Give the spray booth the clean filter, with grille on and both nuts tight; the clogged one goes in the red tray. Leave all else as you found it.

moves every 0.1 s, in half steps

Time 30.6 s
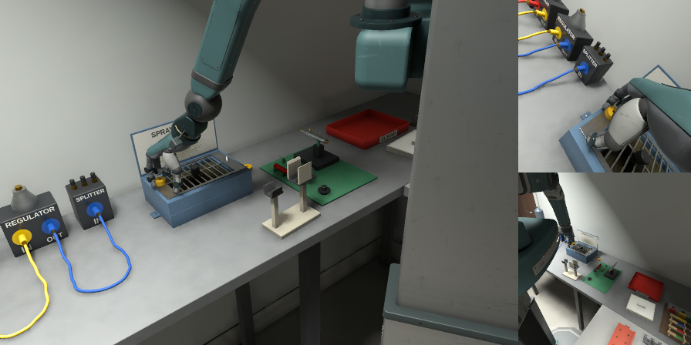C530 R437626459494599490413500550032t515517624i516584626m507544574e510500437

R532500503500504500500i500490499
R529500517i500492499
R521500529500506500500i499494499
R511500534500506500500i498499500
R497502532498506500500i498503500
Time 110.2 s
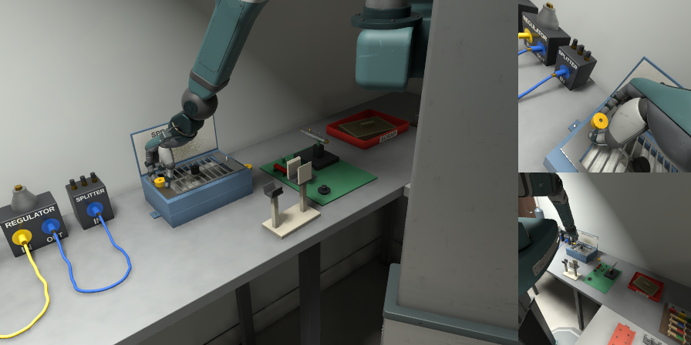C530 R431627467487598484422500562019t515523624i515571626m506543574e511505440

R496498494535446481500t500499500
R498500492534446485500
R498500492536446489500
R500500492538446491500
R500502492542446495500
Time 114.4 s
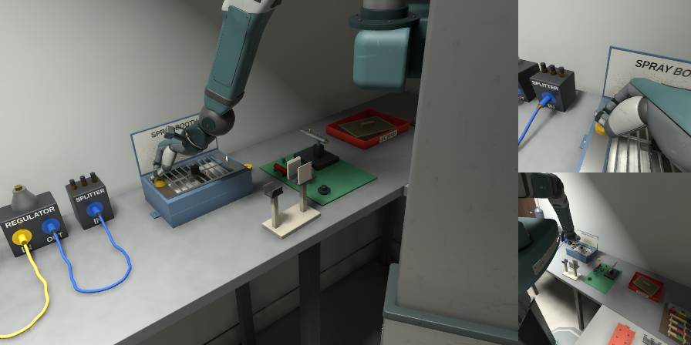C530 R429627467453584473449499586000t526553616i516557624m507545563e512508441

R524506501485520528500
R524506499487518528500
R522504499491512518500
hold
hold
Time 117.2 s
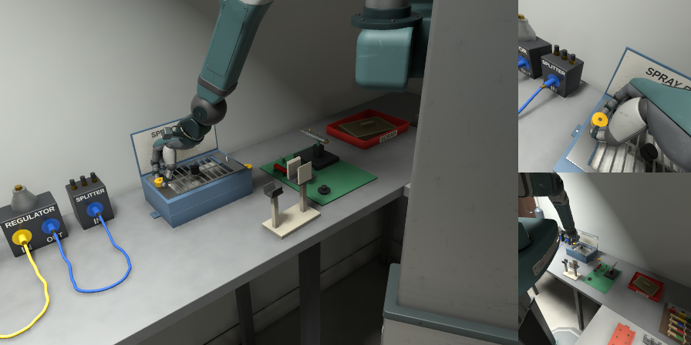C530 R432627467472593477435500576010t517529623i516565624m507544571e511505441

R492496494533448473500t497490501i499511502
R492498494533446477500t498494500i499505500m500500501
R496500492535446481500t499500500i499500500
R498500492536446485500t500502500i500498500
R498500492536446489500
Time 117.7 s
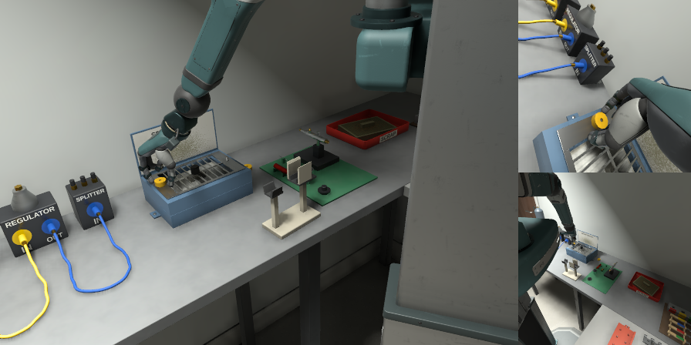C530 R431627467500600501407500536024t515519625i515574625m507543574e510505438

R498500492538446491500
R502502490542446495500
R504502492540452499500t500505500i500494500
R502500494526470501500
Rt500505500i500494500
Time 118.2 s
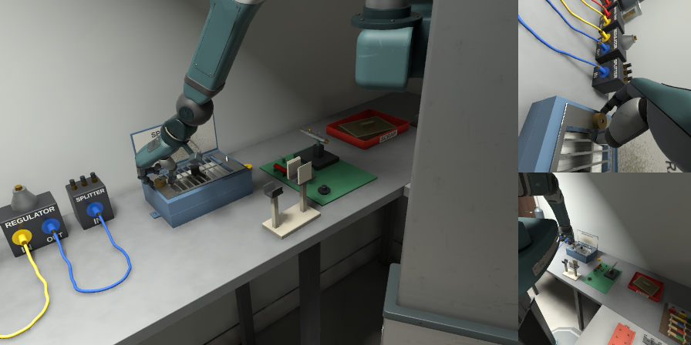C530 R431627466497593536400500491019t515523625i515571626m507543574e510505436

R500500500t500505500i500494500
Rt500505500i500494500
R500500500500500500500t500501499i500497499
Rt501510497i502489496m500500498
Rt502520494i504480493m500500497
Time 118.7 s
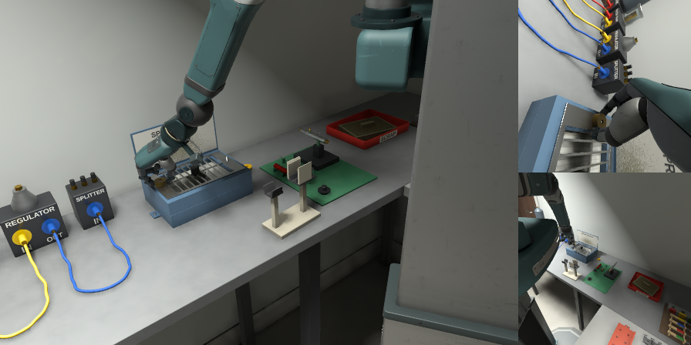C530 R431627466496592538401500489012t515527624i515565625m507543573e509505436

R502500500498502500500t502527491i504475490
R502498500490510500500m500500497
R500498502482520499500t503525491m500500497
R500498504478526499500m500500497
R500498504478526499500t504525491m500500497
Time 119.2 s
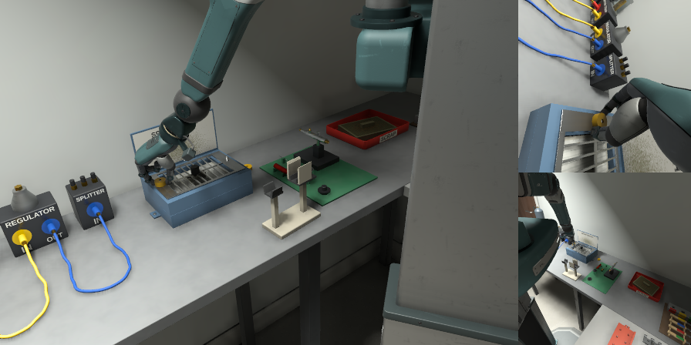C530 R431627466501597526400500504010t514528624i515564625m507544569e510505436

R500498504480526501500
R500498504480526503500m500500497
R502498506480528503500
R502498506480528503500m500500497
R502498506482528505500
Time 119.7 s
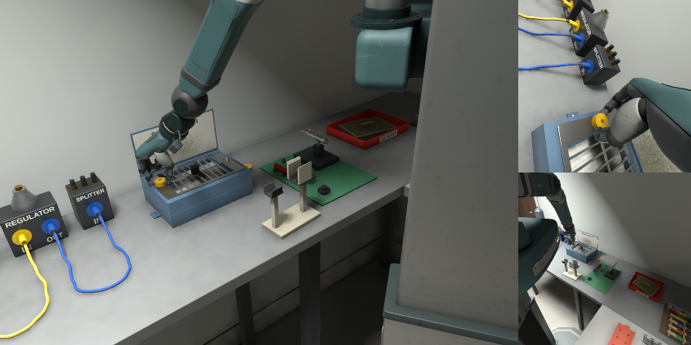C530 R431627467502600507404500528010t511529624i515563625m507544565e510506438

R502498504482526505500t508525491m500501498
R504498504482526507500
R504498506482528507500t511525492i504477492m500501499
R506498506484528509500
R506498506484528509500
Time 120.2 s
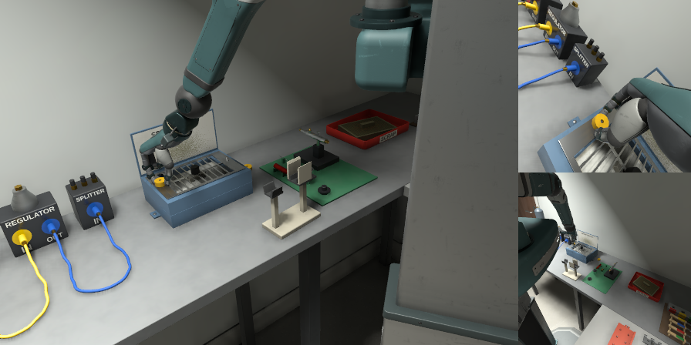C530 R431627467494599491414500551009t508529623i516563625m507545563e511505439

R506500506484528509500t514525491
R508500506484528511500
R508500506484528513500
R508502506484526513500
R508502506483526515500t517524492
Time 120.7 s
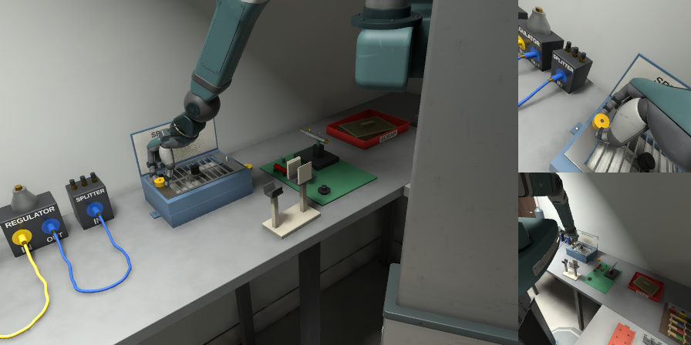C530 R431627467480596480428500570008t507531623i517563625m507545563e511505440

R510502506483526515500
R510502506483526517500t519523492
R510504506483526519500
R510504506485526522500t521523492
R510506506485524524500
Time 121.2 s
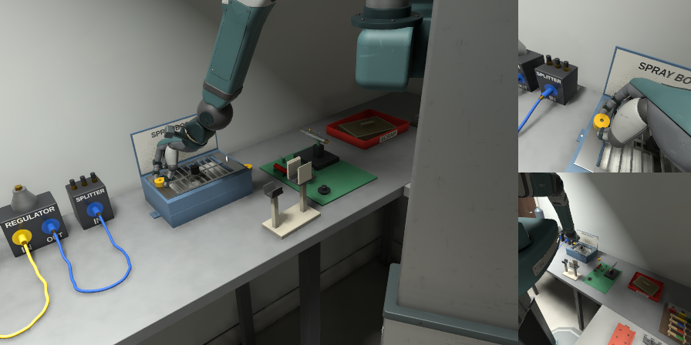C530 R431626466459587473445500584008t505532622i517565626m507545563e511506440

R510506506485524526500
R510508508485524528500
R504508504485522532500t520520493i504473489
R500506500487520530500
R496506500491512520500t517519493i503475490
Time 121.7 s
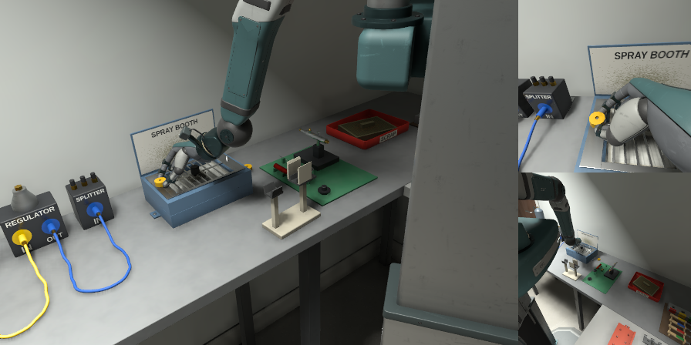C530 R434627467435571473462501593006t512534622i520566627m507545563e512511441

Rt506518494i501473489
hold
hold
Rt504513496i497477491
R490500502t501505499i498492498
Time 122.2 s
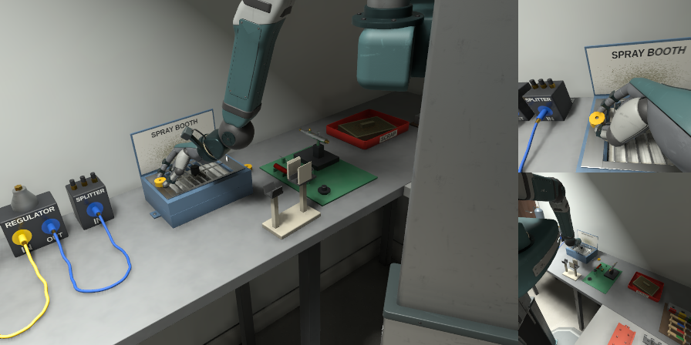C530 R433627467434569473463502593006t510534622i520567626m507545563e512511441

Rt500499500i499501500
Rt501497500i501503500
R492504504502500502500t502494501i502505500
Rt505485502i499509499m500499505
R494504502t507482503i496507499m500498507
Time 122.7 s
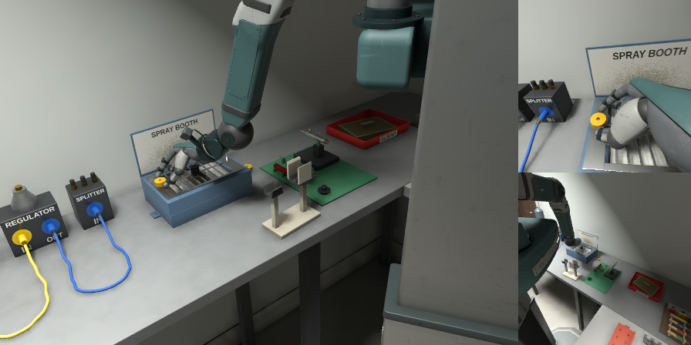C530 R433627467433569473463501593012t509532621i521573627m507545564e512512441

Rt509480503i496503499m499498508
Rt504491502i496500499m499500506
R502498502t501498501m499501504
Rt498503501
Rt499504500
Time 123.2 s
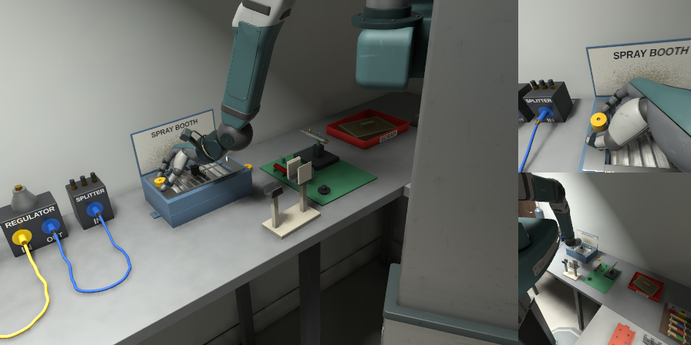C530 R432627467433569473463500593029t516516625i516576625m506544573e512512441

Rm500500501
R500498498
hold
R500496500
R504478504
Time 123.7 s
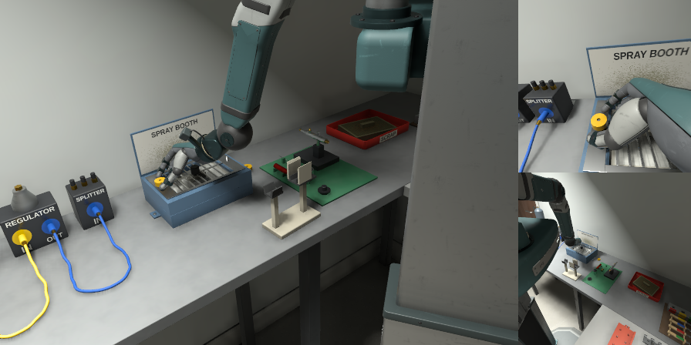C530 R432627467433569473463500593026t516518624i516576625m506544574e512512441

R512458508502500498500
R533450525504502494500
R555452544506504490500
R568466556506506486500
R576482562507506484500
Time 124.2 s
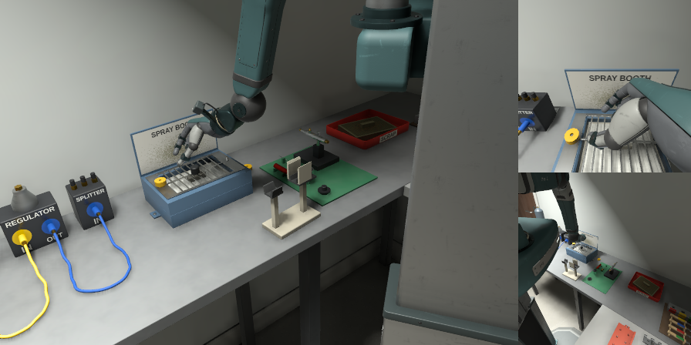C530 R445616478438575479466499594026t516518624i516576625m506544574e515497447

R578494567507506482500
R580496567507506482500
R580496567507506482500
R580500569505508484500
R580502569505508484500
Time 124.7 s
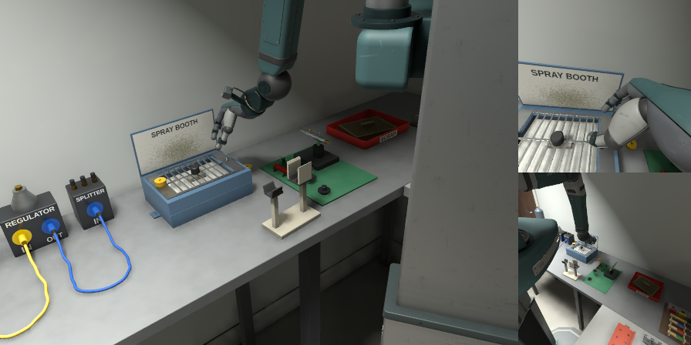C530 R466615496449585487472498596026t516518624i516576625m506544574e523489458

R580508569505506482500
R578520567503506482500
R572538560502506486500
R555562548500506490500
R539578533500504492500
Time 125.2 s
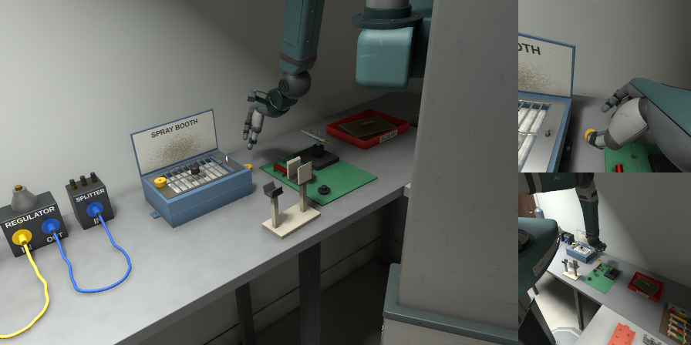C530 R484626510460591490477500597026t516518624i516576625m506544574e532493468

R525574521500502494500
R518556515
R510530506
R506510502
hold
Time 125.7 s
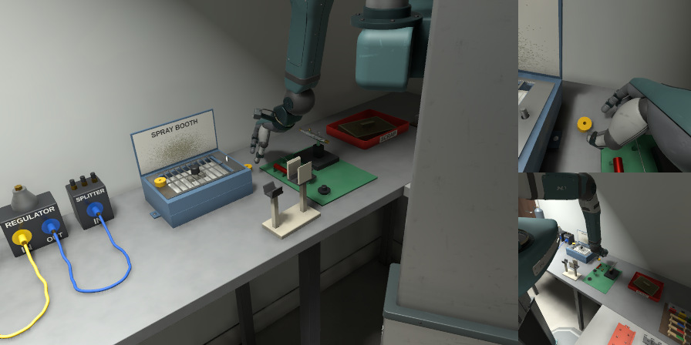C530 R487636513461592491478500597026t516518624i516576625m506544574e534505471

hold
R492510500500498500500
R484522497t500505500i500496500m500500499
R480530493500496500500t499502500i499497500m501500500
R478532493500496500500t500504500i500497500
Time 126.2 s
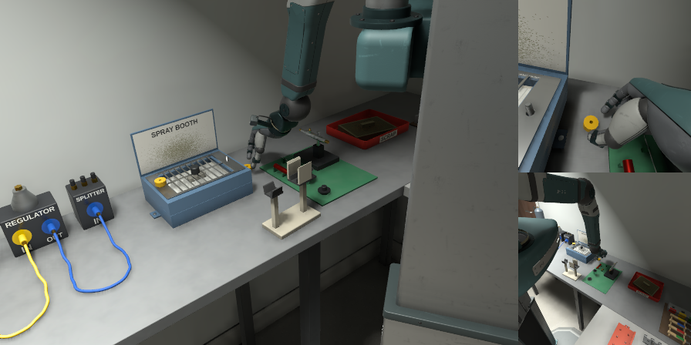C530 R484640512462592490476500597023t516521624i516574625m506544574e533509470

R482528495500496500500t499500500m500500501
R488520498t500504500i500497500m499500500
R494510498t500499500i500501500
R498504498t500499500i499500500
hold
Rt500505500i500496500
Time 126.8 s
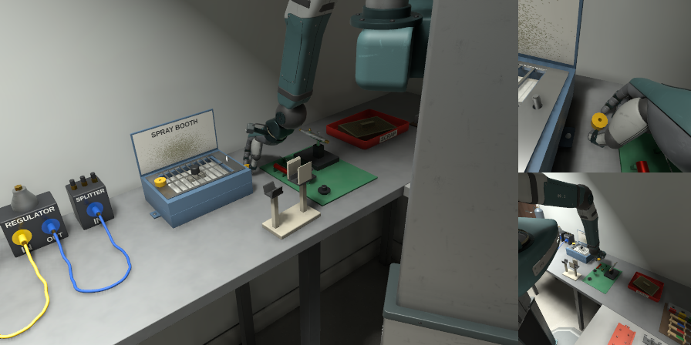C530 R481645512462592490474500597022t515521624i515573625m506544574e532515468

Ri500496500
Ri500496500
Rt500505500i500496500
Rt500504500i500496500
Rt500504500i500496500
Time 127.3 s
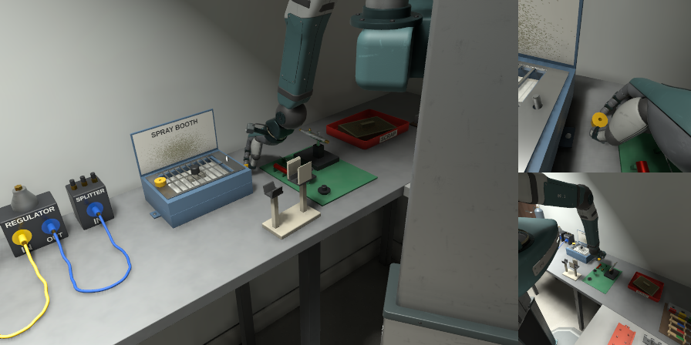C530 R481645512462592490474500597014t515527625i515569625m506543574e532515468

Rt500502499i500498499
Rt500506498i500494498m501500498
Rt500509498i501491498m501500497
hold
Rm500500497
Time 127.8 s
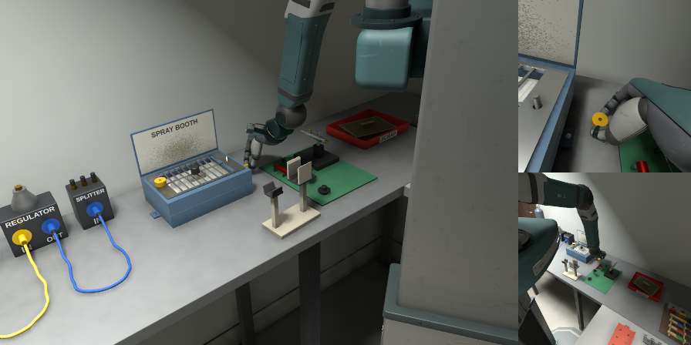C530 R481645512462592490474500597011t515529624i515567625m507543571e532515468

Rt501509498i501491498m500500497
Rm500500497
R500496500m500500497
R500480500
R498458498m500500497
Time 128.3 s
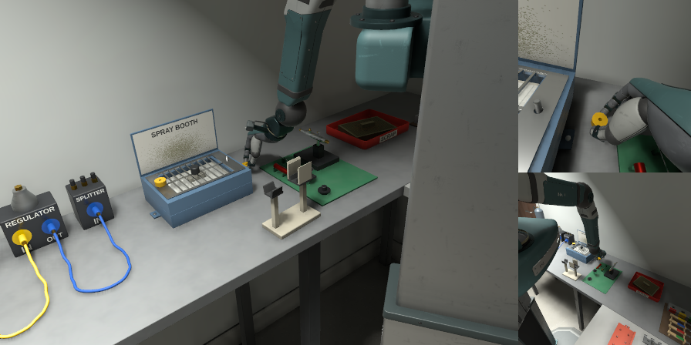C530 R481643512462592490474500597011t516529625i515567625m507544567e532513468

R496434492500498500500
R490418486500496500500m500500497
R483410477500494500500
R475416467500492500500
R464444449500488500500t500509498m500501499
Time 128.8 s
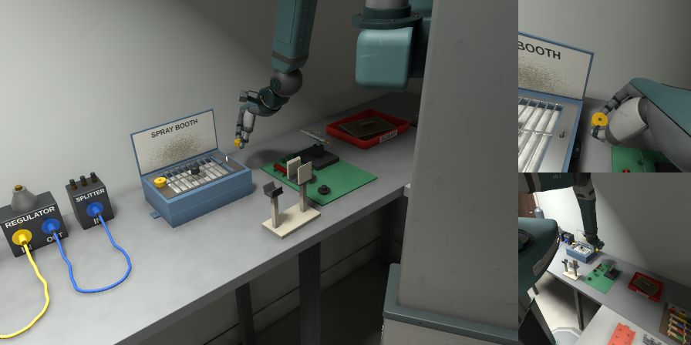C530 R477621506462592488469499595011t516529625i515567625m507544563e530492466

R454478437498486500500
R460502445498488500500
R473514461500492500500
R487512480500494500500
hold
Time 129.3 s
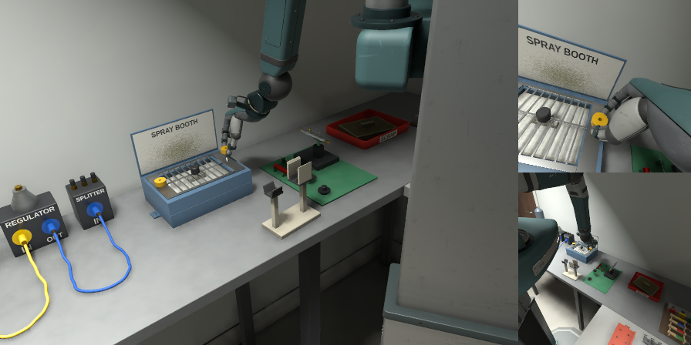C530 R470622495464592485461500592012t516529625i515567625m507544563e525491460

hold
hold
R500508498500500502500
R500516498
R500518498500500502500
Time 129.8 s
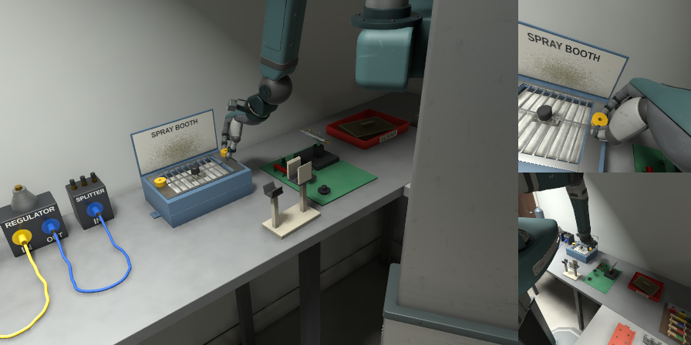C530 R470624495463592485462500592012t516529625i515567625m507544563e524493460

R500518498
hold
R502504500
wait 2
Rt499506498i501494498
Rt500502500i501498500
Rt500499500i500501500
Rt500497500i500503500
Rt500495500i500505500
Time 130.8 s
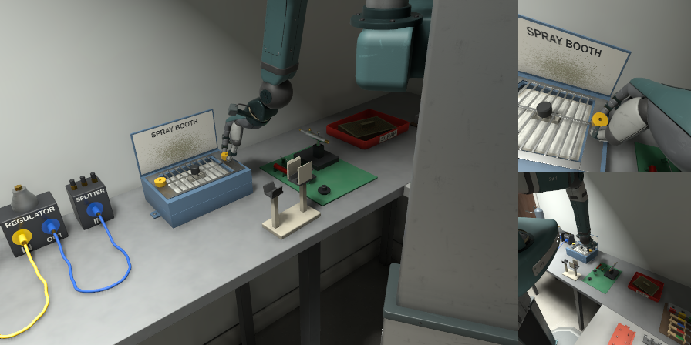C530 R470626495463592485462499592014t515528625i515568625m507544563e524495460

Rt500487500i500511500m500499505
Rt500490500i500507500m500499506
Rt500494500m500500506
Rm500500506
Rm500500505
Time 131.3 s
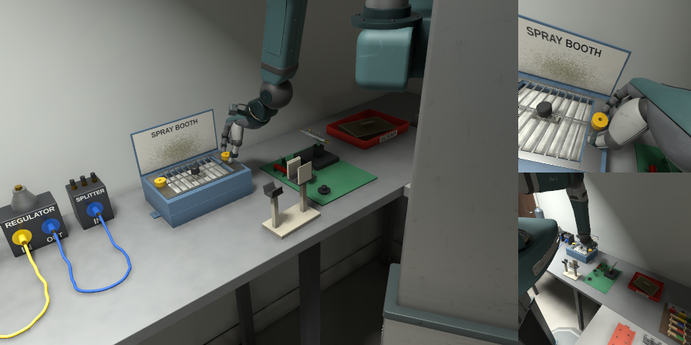C530 R470626495463592485462499592028t515517625i515577625m507544569e524495460

Rm499500504
hold
Rm500500501
Rm500500501
hold
R502500498500498498500
R516500489502492492500
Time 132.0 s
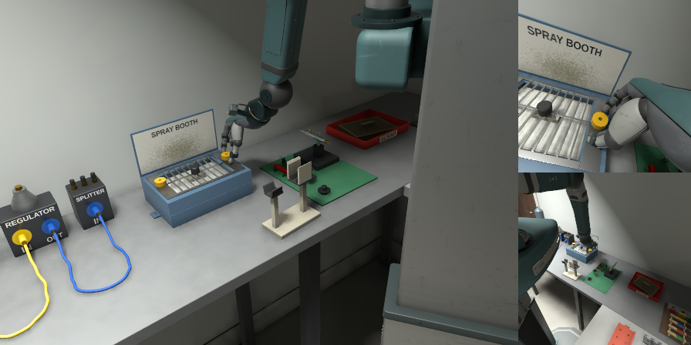C530 R470626495463592485461500592028t515517625i515577625m506544574e524495460

R531502479507484484500
R533502479509480482500
R527500481509478482500i500498500
R519500479509476482500i500495500
R511500476511474484500i501493500
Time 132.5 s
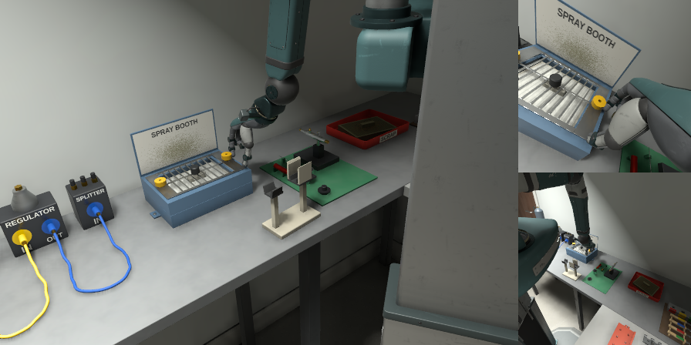C530 R477626490480597487446500584030t515517625i514581625m506544574e524491460

R499498474511472484500i501493500
R489500476510472486500i502493500
R479500481512472486500
R472500487512472488500i502500500
R470500497506482492500i501503501
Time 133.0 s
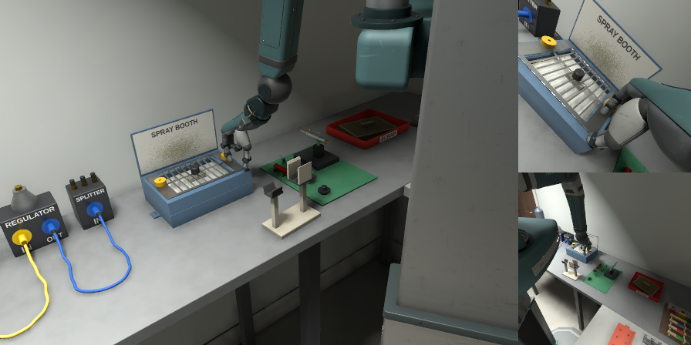C530 R476626486494600495427500568024t515517625i516570625m506543574e522489457

R470500507502492496500i500506501
R473500517500498500500i500508501
R481500525500502500500i499509501
R493500530500504500500i498510500
R505500532500506502500i498510500
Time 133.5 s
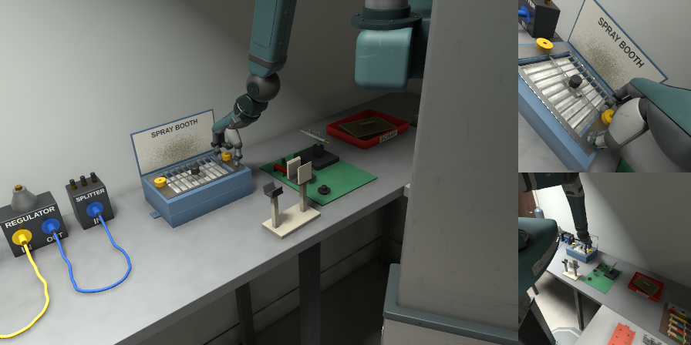C530 R470626490496600496425500566028t515517625i517577626m506544574e522491457

R521500529500508502500
R529500521500506500500i497502500
R530500505500504500500i498498500
R528500493i498495500
R522500485i500494500
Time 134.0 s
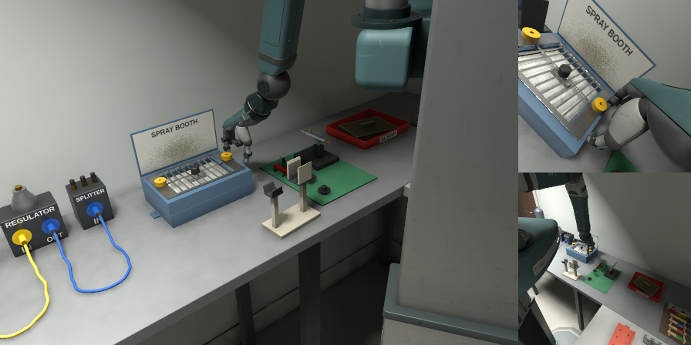C530 R477626492496600496428500569032t515517625i513584625m506544574e524491460

R517500477i501492500
R507500472500496500500i502490500
R495500468500494500500i502489500
R479500469500492500500i503490499
R467500477
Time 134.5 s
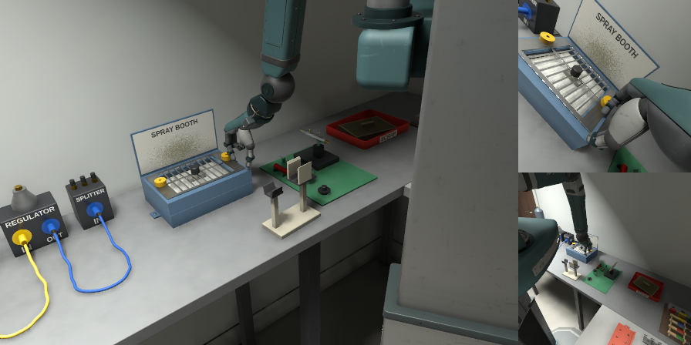C530 R477626486495600496426499567025t515517625i515571625m506543574e523489458

R464502493500494498500
R470502507i500503501
R477500517500500500500i500505501
R483500523i499508501
R493500530500504500500i498511501
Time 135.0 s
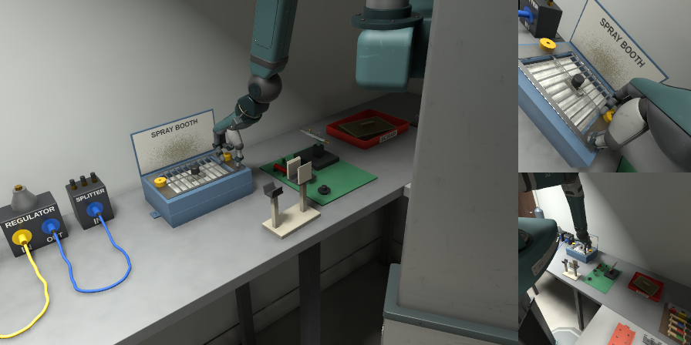C530 R471626488496600496425500566024t515517625i517570625m506544574e522491456

R505500532500506500500i498511501
R521498531500508502500i497510501
R531500521500508500500i497504500
R532500507i498499500
R528500493i499496500
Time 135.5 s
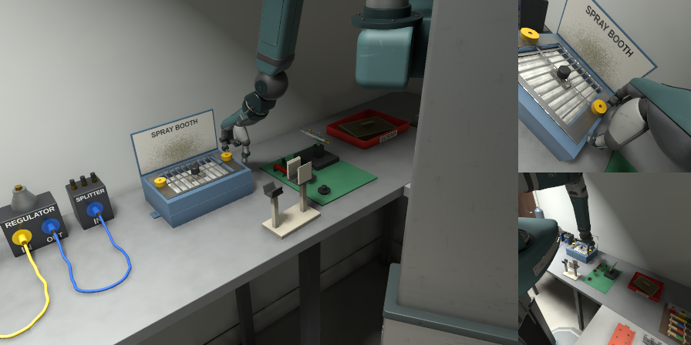C530 R476626493496600496428500569031t515517625i514583626m506544574e524491459

R523498483i500495500
R517500477500500500500i501493500
R507500472500496500500i502491500
R495500468500494500500i502490500
R479500469500494500500i503490500
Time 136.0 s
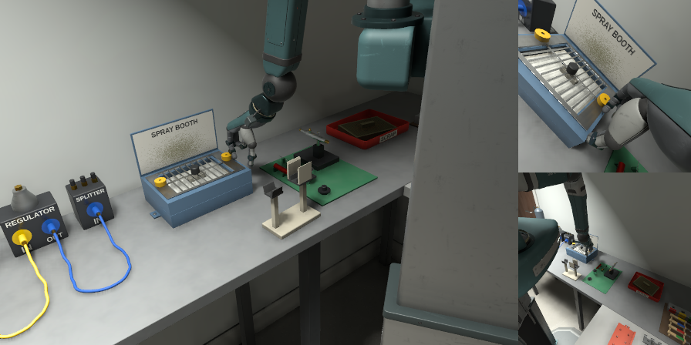C530 R479626488495600496427500568027t515517625i514574625m506543574e524489459

R467500477500492500500
R464502493i502500500
R470502507i501503500
R477500517i500505500
R483498523500502500500i499508500
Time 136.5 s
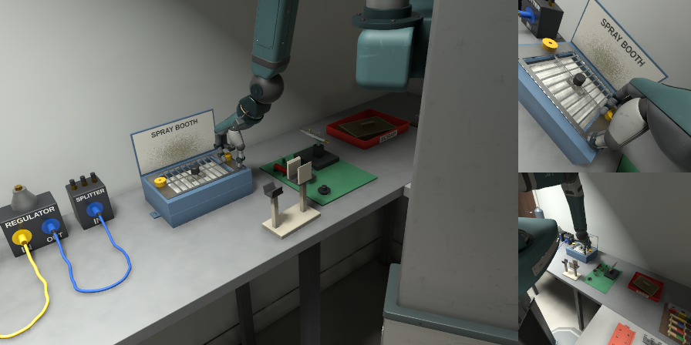C530 R472626487496600496425500566024t515517625i517569625m506544574e522491456

R493500530500504500500i498510501
R503500530500506500500i497510501
R511498524i497509501
Ri497503500
R506500504i498499500
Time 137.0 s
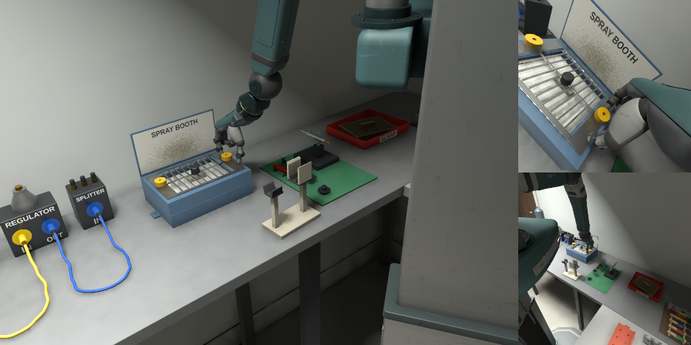C530 R472626492496600496426500568030t515517625i514582626m506544574e523492458

R500500500i499497499
R502500500i500496500
R512500504502500498500i500495500
R522500507502498498500i501495500
R526500501504496496500i501494500
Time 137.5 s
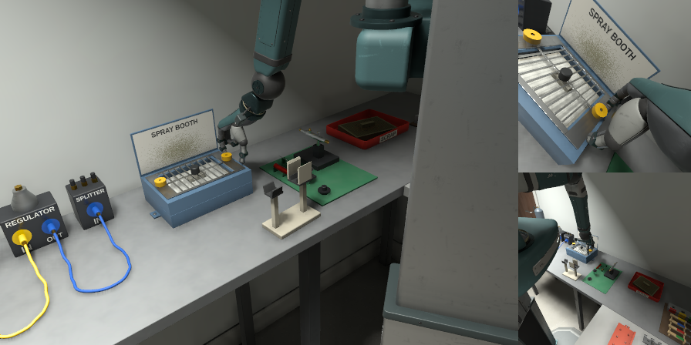C530 R474626493497600497426500567030t515517625i514581626m506544574e524491459

R528500493504496496500i501493499
R526500485504494496500i501491499
R521498477504492496500i502490499
R509498470504490496500i502491499
R497500468504488496500i503493500
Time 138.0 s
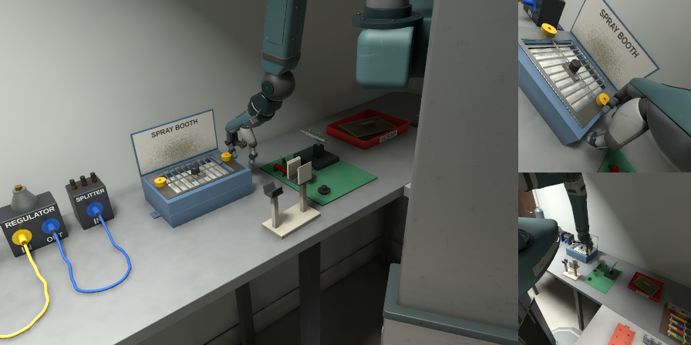C530 R480626489500600500421500562026t515517625i515573624m506543574e524489459

R483502469504486496500
R475500473504486496500i501501501
R466500485504488498500i499504501
R458498499504488498500
R461500519504492496500i499503500
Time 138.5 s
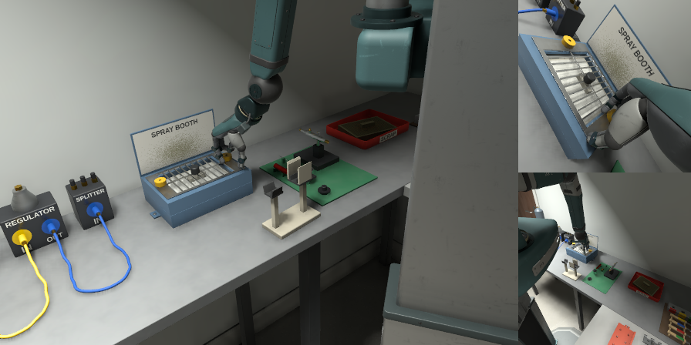C530 R471626486503600504415500552027t515517625i515575626m506544574e521490455

R473500535504496498500
R499500536504500498500
R521498527504500498500
R527498517504498498500
R526500511504498498500
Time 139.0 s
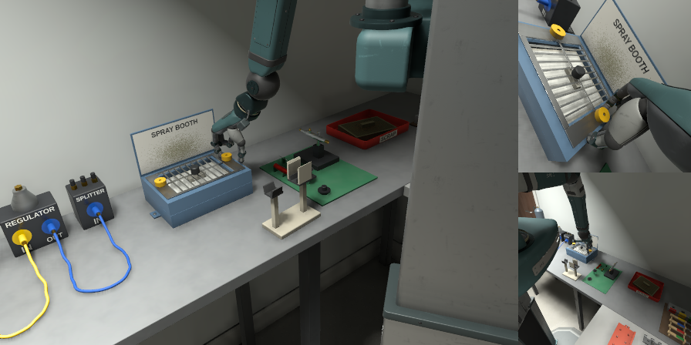C530 R472626493505600508414500551030t515517625i515581626m506544574e522491457

R528500509504498498500
R530500507504498498500i500493500
R532500499i500490500
R528500495500502498500i501489500
R501500516i501489499
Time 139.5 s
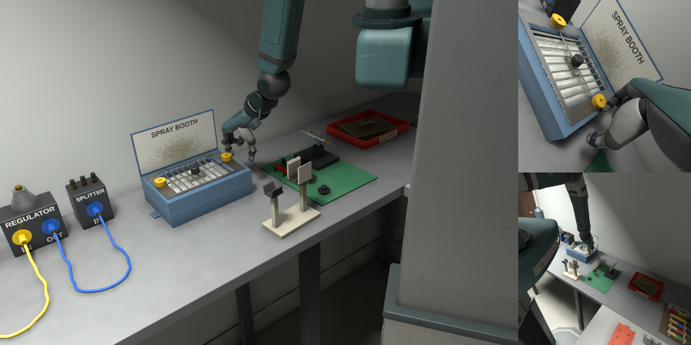C530 R479626494506599510414500550029t515517625i514579626m506544574e524490460

R469500533i502491499
R458500503500494500500i501498500
R467500459500490500500i500503500
R495498464i499505500
R518498491500502500500
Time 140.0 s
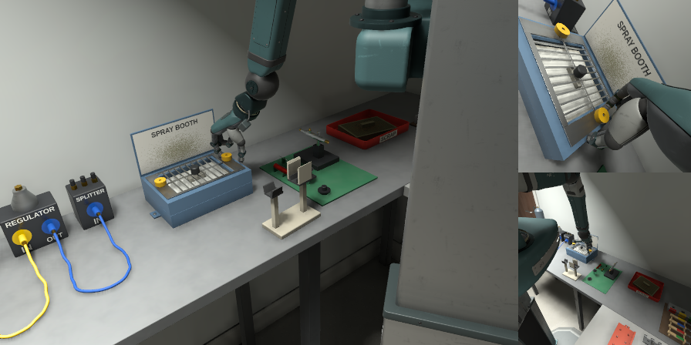C530 R472626493506599511412500547029t515517625i515580625m506544574e522492457

R530500507
R532500507500504500500i500494500
R532500499500504500500i501491500
R528500497500504500500i501489500
R501500518i502488500
